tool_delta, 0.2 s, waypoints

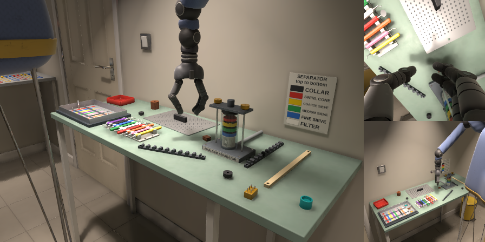R 24 295 1021, -1 100 -1, 98 1 21, 38, tips 0 -31 177, 15 29 178, -15 29 178. Base. Camera 1267, 0 32 95, 100 0 0

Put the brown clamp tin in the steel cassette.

R481534533500501482499t500499500i500500500m500500500 B500500500
